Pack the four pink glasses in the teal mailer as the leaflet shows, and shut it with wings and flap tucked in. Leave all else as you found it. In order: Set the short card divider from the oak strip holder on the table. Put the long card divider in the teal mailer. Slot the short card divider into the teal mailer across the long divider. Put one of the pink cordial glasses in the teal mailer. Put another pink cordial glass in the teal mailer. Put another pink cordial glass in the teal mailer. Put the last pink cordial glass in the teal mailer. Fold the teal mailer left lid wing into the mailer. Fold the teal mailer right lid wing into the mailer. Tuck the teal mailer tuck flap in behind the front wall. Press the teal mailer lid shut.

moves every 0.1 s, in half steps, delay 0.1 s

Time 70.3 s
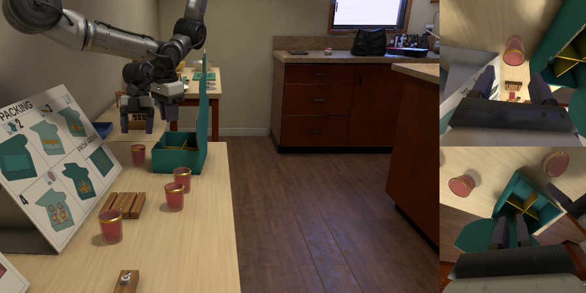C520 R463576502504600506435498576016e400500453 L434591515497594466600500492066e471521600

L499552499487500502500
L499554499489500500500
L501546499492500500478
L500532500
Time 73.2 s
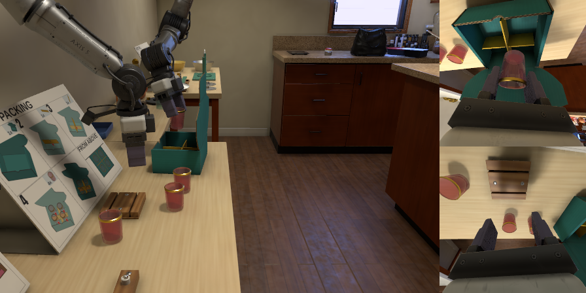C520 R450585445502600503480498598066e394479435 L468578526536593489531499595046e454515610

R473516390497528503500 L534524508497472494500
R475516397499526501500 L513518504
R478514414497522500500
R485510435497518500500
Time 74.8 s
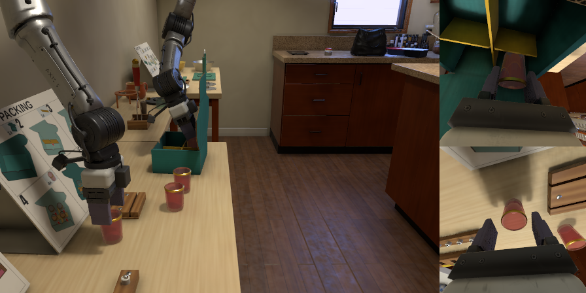C520 R442602412500600500507500600066e403487437 L478598528542591497507500600046e458517602

R499516499 L503538500e534510483
R500506500 L499520501e524506490
L500510500500500500503e518506496
L499504501
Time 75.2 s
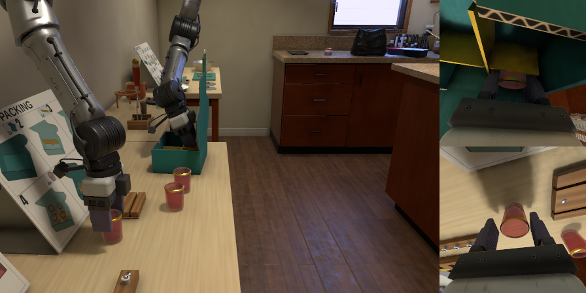C520 R442605412500600499507501600055e405491439 L478605528542591497507500600046e465519598

L500502500
hold
hold
R501500499500502500496
hold
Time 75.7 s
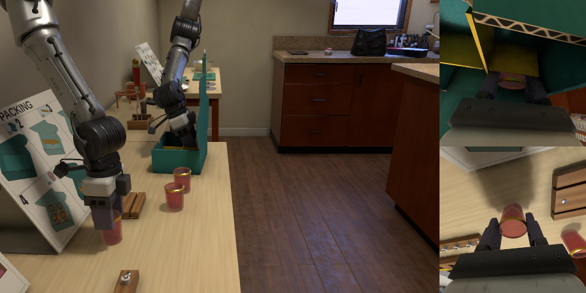C520 R442605412500600499507501600047e405491439 L478605528542591497507500600049e466520598

hold
hold
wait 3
R500486500 L500486500
R499472501 L499470501500502500500
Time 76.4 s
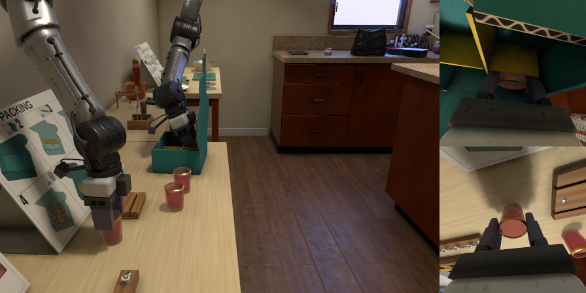C520 R442605412500600499508501600047e405491439 L478605528542591497508500600049e466520598

R500452508 L499446507501506501500
R506444525 L499426516503512503500
R513448552 L498416537506528506500e502498583
R518462579 L497414558509546508500
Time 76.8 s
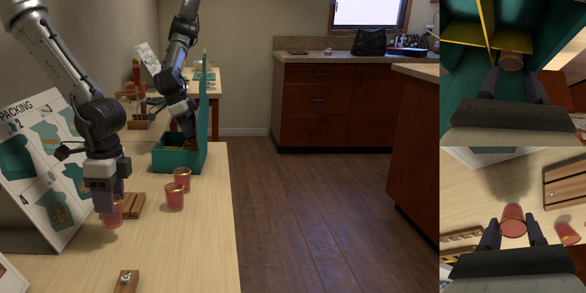C520 R443595415500600499508501600047e400484435 L477592530540591495514499599049e464519606

R524476602 L498416576510558510500
R527480610 L497418581511564511500
R530480613 L495422579510566510500e561488607
R530480613 L497426575507562507500
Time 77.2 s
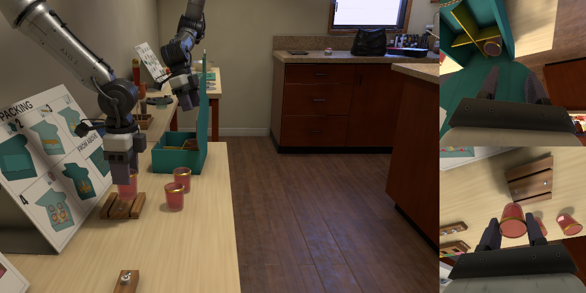C520 R447590436500600499508501600047e395481436 L476575545529595487552495585049e469518628

R528482611 L499444558504548504500
R525482609 L498464537503530503500
R524482607 L497484514501516501500
R524482610
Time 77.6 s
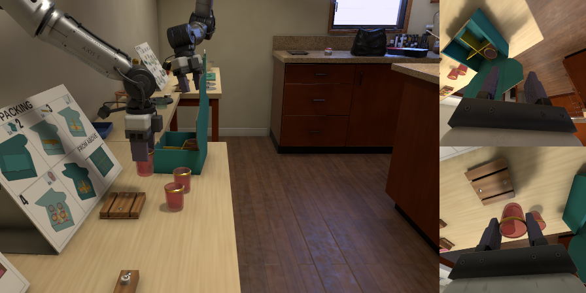C520 R453586459500600499508501600047e393486442 L476565555522596482575495566049e479515643

R521484616
R521484616
R518486616
R517488614 L501500501
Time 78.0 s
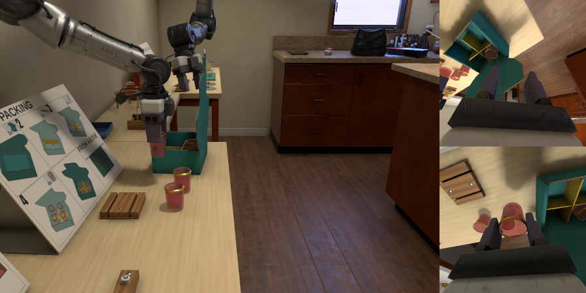C520 R457582482500600499508501600047e392495452 L476565555521596482576495565049e480515644

R514490612
R513494604
R510502579
R506510551
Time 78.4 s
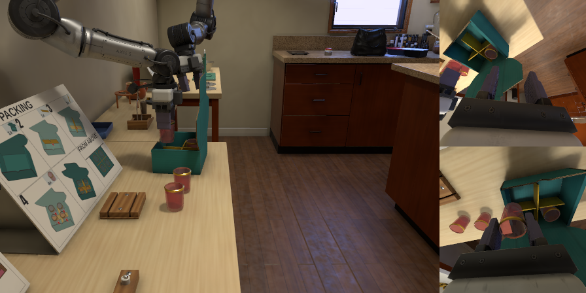C520 R460581505500600499508501600047e393505466 L476565555522596482576495565049e480515644

R503512523
R500512508501500499500
hold
hold
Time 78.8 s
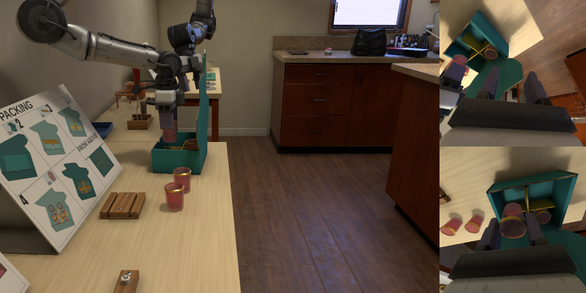C520 R461583509500600500508500600047e394508471 L476565555522596482576495565049e480515644

hold
hold
R500510500
R499524499e510504498
R500546500
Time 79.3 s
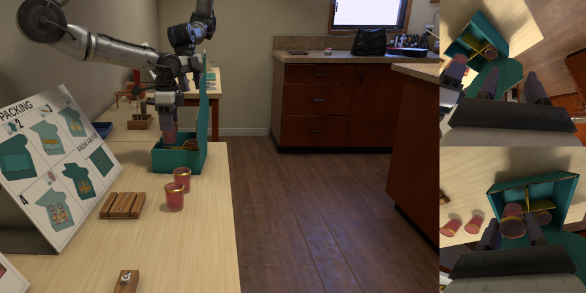C520 R460585509500600500508500600047e394508471 L476565555521596482576495565049e480515644

R499562499
R499570501
R497566500
R500552500
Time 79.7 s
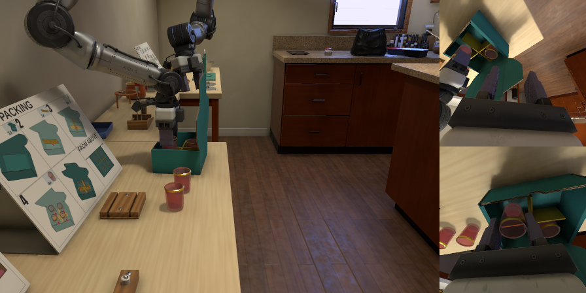C520 R460597509500600500508500600047e398510474 L476565555522596482576495565049e480515644

R500536500
R500520500
R500510500500500500510
R499504499500500500503
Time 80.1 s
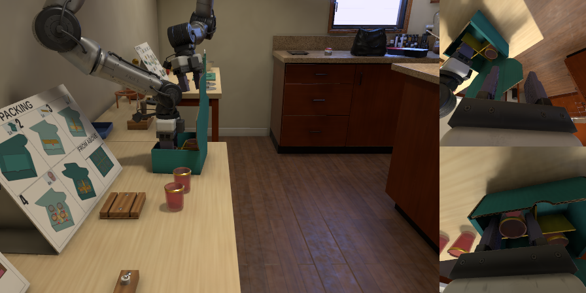C520 R460604509500600500508500600047e400512476 L476565555522596482576495565049e480515644

R500502500
hold
hold
hold
